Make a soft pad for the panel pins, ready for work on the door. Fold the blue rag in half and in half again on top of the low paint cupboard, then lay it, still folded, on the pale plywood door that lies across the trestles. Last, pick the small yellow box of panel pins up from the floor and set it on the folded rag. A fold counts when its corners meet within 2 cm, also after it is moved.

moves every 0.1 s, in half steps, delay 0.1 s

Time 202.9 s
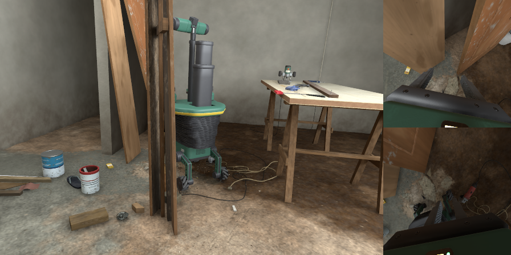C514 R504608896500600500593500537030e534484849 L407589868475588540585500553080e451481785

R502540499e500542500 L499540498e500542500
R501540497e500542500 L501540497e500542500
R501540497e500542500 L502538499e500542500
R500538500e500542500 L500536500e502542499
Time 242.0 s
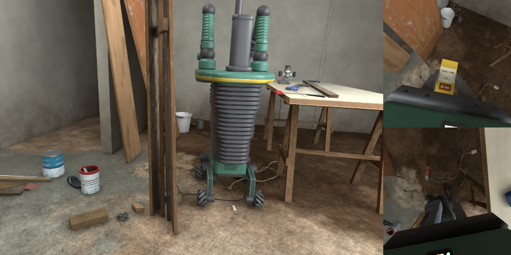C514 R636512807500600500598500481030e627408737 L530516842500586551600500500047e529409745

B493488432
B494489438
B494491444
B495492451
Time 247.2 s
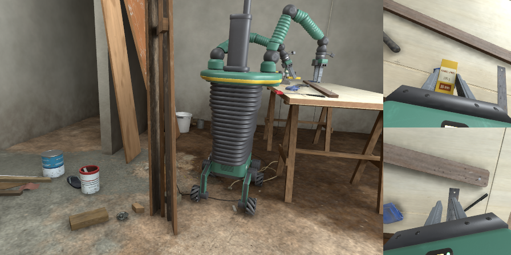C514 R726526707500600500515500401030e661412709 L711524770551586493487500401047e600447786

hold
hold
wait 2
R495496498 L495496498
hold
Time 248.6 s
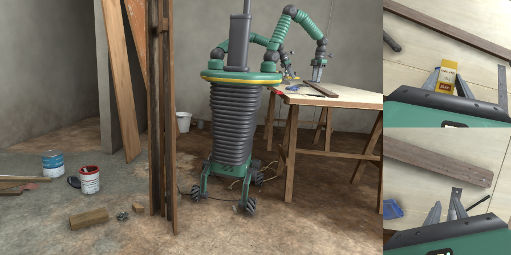C514 R725526711499600501523501403035e661412709 L708523773551586494487500401047e598446787

R493504549502464504500 L434492559500498500500
R493504549504464503500 L429494562500498500500e439484538
R490506549505464504500 L429492562500498500500
R490506549505464504500 L430492564500498500500
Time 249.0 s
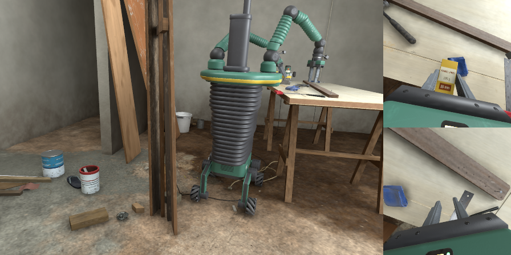C514 R724528722496600502548504412035e664412712 L695523785552585495489500401047e586441794

R493506549505464504500 L430492564
R493506549504464503500 L429492562498498501500
R493506549502464504500e524508507 L431492558498496501500
R493504549503464505500 L438494554
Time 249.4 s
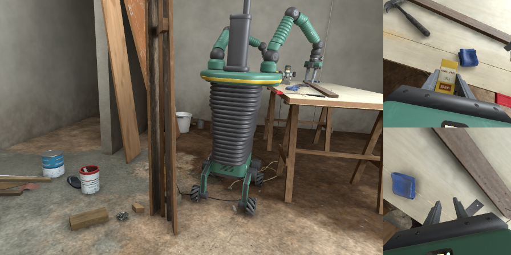C514 R723530732492600502569507428035e667414714 L680521799552585495491500400047e572438800

R494504547505464504500 L457494537
R492506548505464504500 L471496523
R493506549504464503500 L487496509
R493506549504464503500
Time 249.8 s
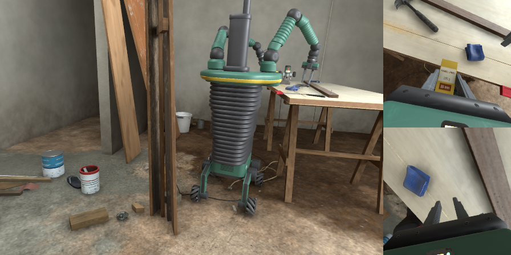C514 R721532743487599502586512450035e672416716 L672521806552586496492500400047e563437802

R492506548505464504500 L497496499
R492506548505464504500
R492506548502466504500
R493504549502466504500
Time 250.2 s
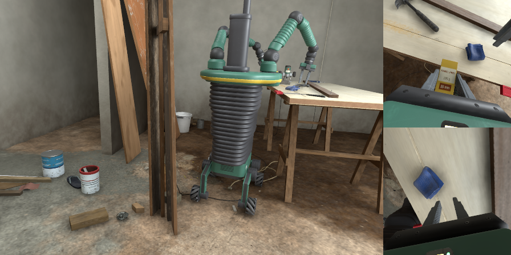C514 R720534754484599500595515474035e677419720 L672521807551586496492500400047e563437803

R495504549505464504500
R492506548505464504500
R492506548504464503500
R494504547504466503500
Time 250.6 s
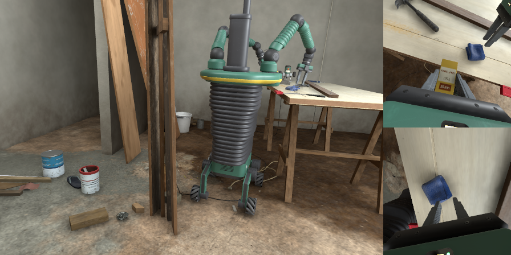C514 R719536764481598498598519501035e681423724 L672521807551586496492500400047e563437803

R494504540504470503500
R495502528502478504500
R496500514501488502500
hold
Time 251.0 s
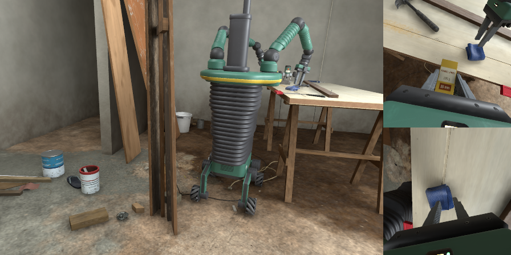C514 R719537771479598495596521519035e685427729 L672521807551586496492500400047e563437803

R497496499
hold
R497498499
R497504499
R497512499
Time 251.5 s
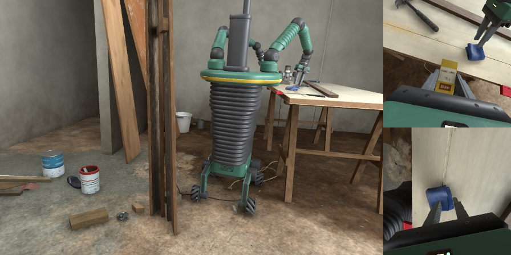C514 R719537772479598495596521521035e685427729 L672521807551586495492500400047e563437803

R499518498
R499522498
R499522498
R499522498
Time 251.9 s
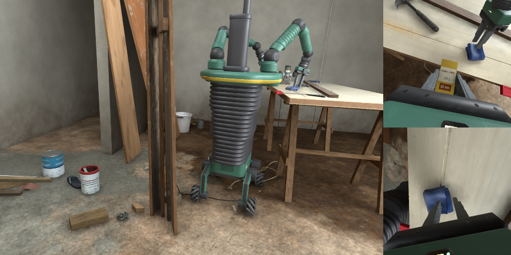C514 R719542772479598495595521521035e687429730 L672521807551586495492500400047e563437803

R499520498
R497514499
R497506499
hold
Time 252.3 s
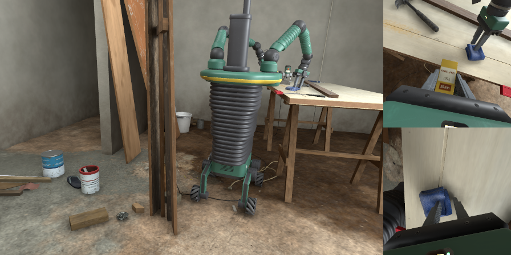C514 R719546772479598495595521521035e689431731 L672521807551586496492500400047e563437803

R495498498
R493498499502500499495
R492496498503500496500
R494494497501500493495
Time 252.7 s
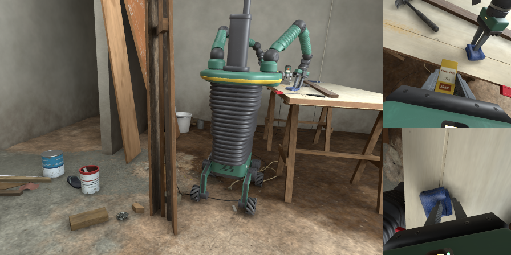C514 R718547772480598496596521521030e689431731 L672521807551586495492500400047e563437803

R492496498501500493500
R493496499501500493494
R492496498502500495500
R492496498502500495496
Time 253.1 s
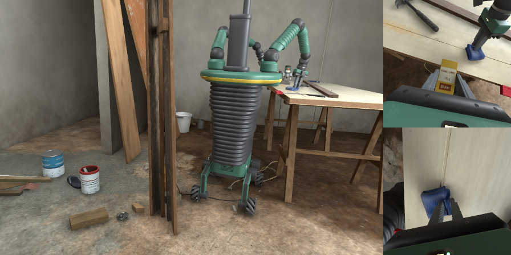C514 R717546772484599496596516521020e686428731 L672521807551586495492500400047e563437803

hold
R495496498501500497495
R492496498
R492498498500500500500
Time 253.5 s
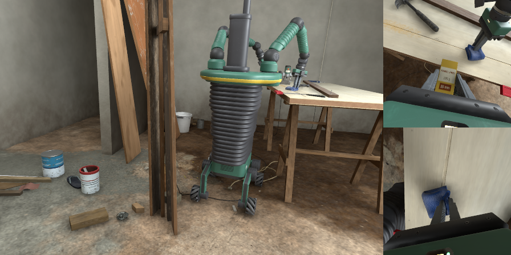C514 R716546772487599497597514521012e684427730 L672521807551586495492500400047e563437803

R495498498
R497498499500500500494
R497498499500500500494
hold
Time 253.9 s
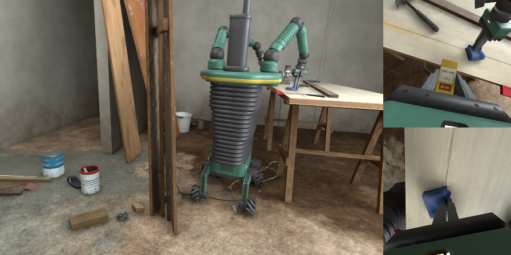C514 R715546771486599497597514521007e684427730 L672521807551586496492500400047e563437803

R499498498
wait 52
R495490498
R492480498
R490474499
R487472498
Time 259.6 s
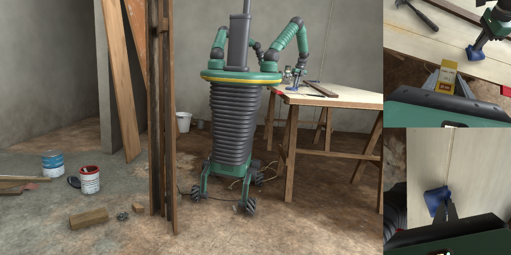C514 R715544771486599497597514521006e683426729 L672521807551586495492500400047e563437803

R482476496
R480486497
R487500501
R496512500
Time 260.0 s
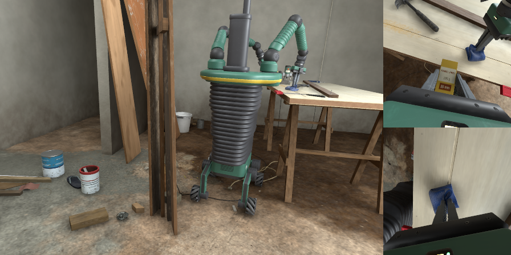C514 R712540771486599497597514521006e679423728 L672521807551586495492500400047e563437803

R503516501
R507516501
R507514501
R505512502
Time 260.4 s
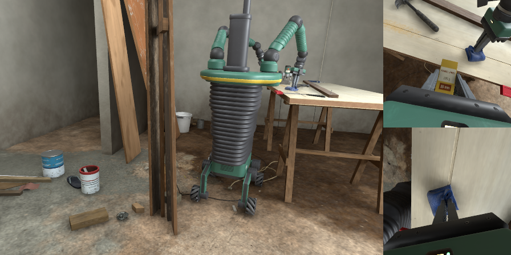C514 R712544771486599497597514521006e681425729 L672521807551586495492500400047e563437803

R503506501
hold
hold
hold
R502498499501500497507
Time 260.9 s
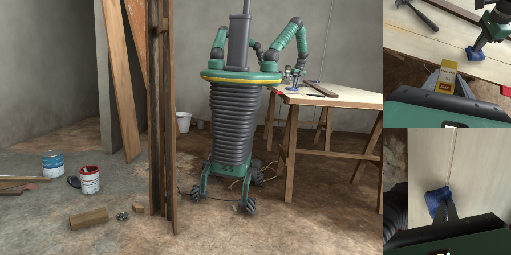C514 R713546772486599497597514521006e683426730 L672521807551586496492500400047e563437803

R505498502501500493516
R508498502502500492500
R510496501503500489510
R510496501503500489500
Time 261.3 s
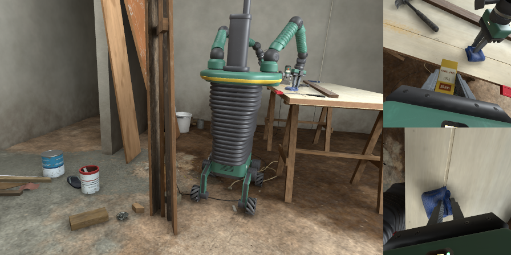C514 R715546772490600498597510521029e682425730 L672521807551586495492500400047e563437803

R508496502501500490510
R507496501502500492500
R507496501501500493500
hold
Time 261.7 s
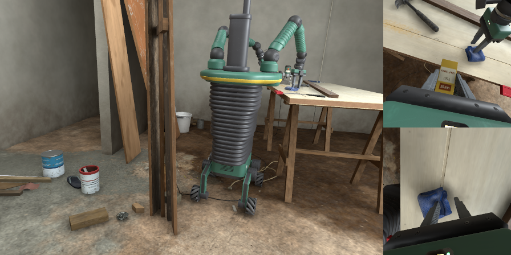C514 R717546773497600500598503521042e680424730 L672521807551586495492500400047e563437803

R500496500501500497500
hold
hold
R501496497
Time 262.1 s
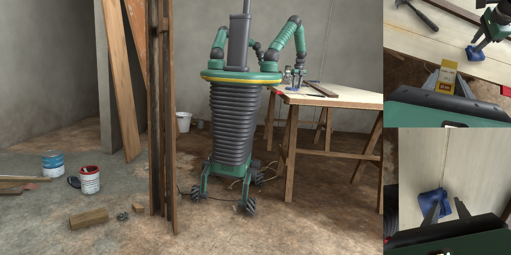C514 R718545773498600500598502521042e680424730 L672521807551586495492500400047e563437803

R507494496
R511494494
R512496493
R512496493
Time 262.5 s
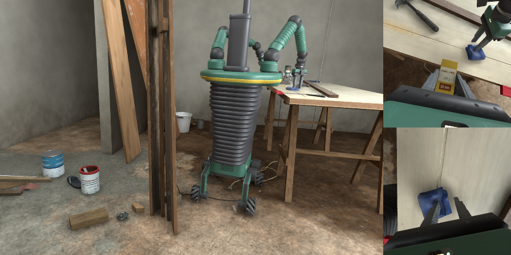C514 R720545772498600500598502521042e680424730 L672521807551586495492500400047e563437803

R512496493
R511496494
R509498495
R505498497
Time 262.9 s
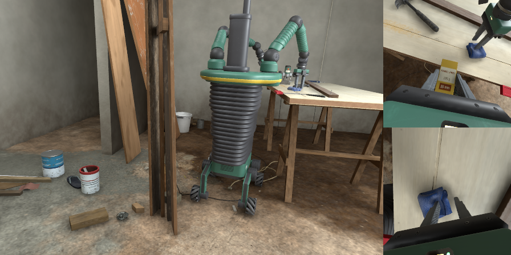C514 R722545771498600500598502521042e681424729 L672521807551586495492500400047e563437803

hold
hold
hold
R497486499
R497476499
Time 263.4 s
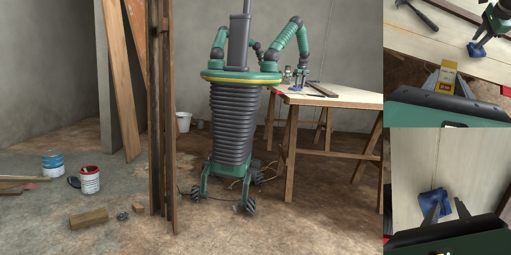C514 R723545771498600500598502521042e682425729 L672521807551586495492500400047e563437803

R497468499
R497462499
R498448496
R499438494500502500500
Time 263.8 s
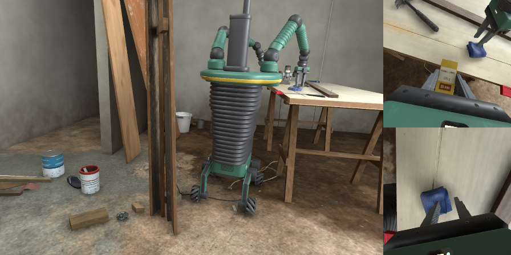C514 R723539771499600500598501521042e679423728 L672521807551586495492500400047e563437803

R499444485500508500500
R499456473500516500500 L497496499502498499500
R502474462500526500500
R505486454500534500500 L498496496500500500500
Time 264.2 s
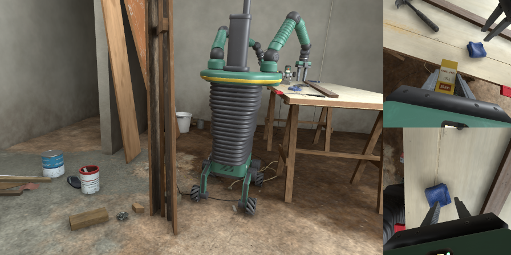C514 R723529768499600500599501515042e674418724 L672521807552586496492500400047e563437802

R503492451498536501500
R503494451498536501500
R503496448500536500500
R505496447500536500500
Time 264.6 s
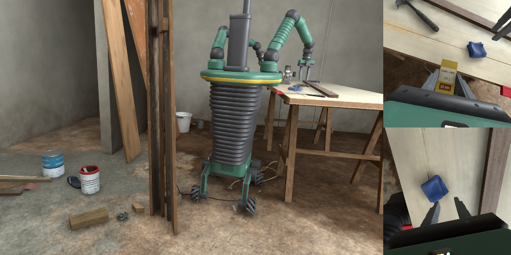C514 R724527759498600500600502493042e671416721 L672521806551586496492500400047e563437802

R503496448500536500500 L497496499
R503494448499536498500
R504494450499536498500
R502496449500536500500
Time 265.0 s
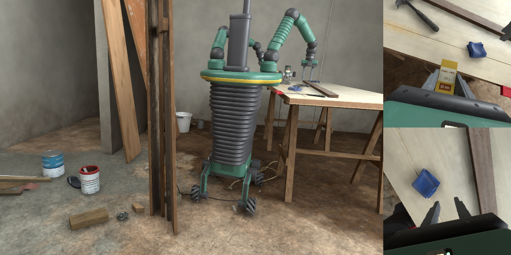C514 R726527747499600501593501463042e668414718 L672521807551586496492500400047e563437802

R503496448500536500500
R503494448500536500500
R503494448498536501500
R503494448497536499500
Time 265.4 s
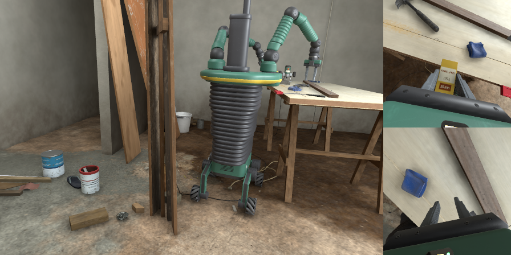C514 R727526736499600501580501440042e666413715 L672521807551586496492500400047e563437802

R504496450499536498500
R503496448500536500500
R503496448500536500500
R503496448500536500500
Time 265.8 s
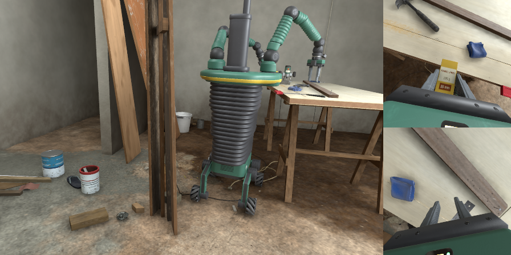C514 R728526726499600501561501421042e665413713 L672521807551586496492500400047e563437802

R503494448499536498500
R502494449499536498500
R502494449500536500500
R504496450500536500500
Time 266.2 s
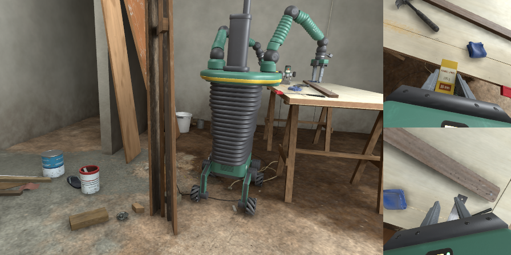C514 R730526716500600501541500409042e665413711 L672521807551586496492500400047e563437802

R505496459498530501500
R501496468498522501500
R499496482499512498500
hold
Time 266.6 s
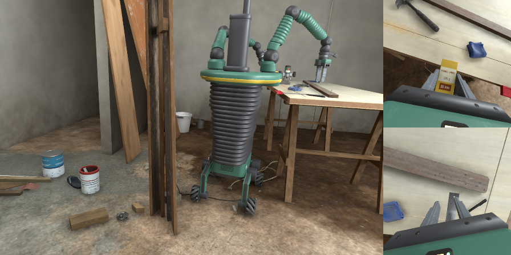C514 R731526706499600500517500401042e666413709 L672521807551586496492500400047e563437802

hold
hold
R497498499 Le499508507
Le496516514
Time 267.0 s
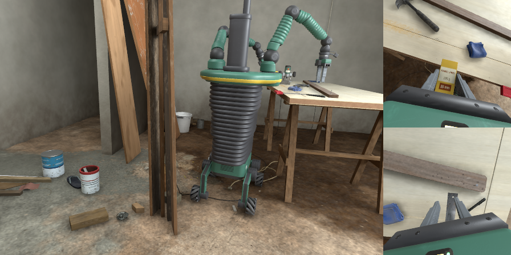C514 R731525705500600500515500401042e666413709 L672521807551586496492500400047e563437802

Le493522517
L499496498
L507496492
L520498478
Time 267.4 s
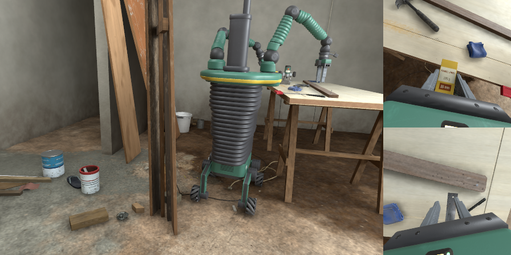C514 R731526705500600500515500401042e666413709 L672521807551586496492500400047e562440805

L540498460500502500500
L554498445
L561500441502502499500
L564498438502502499500e564510479
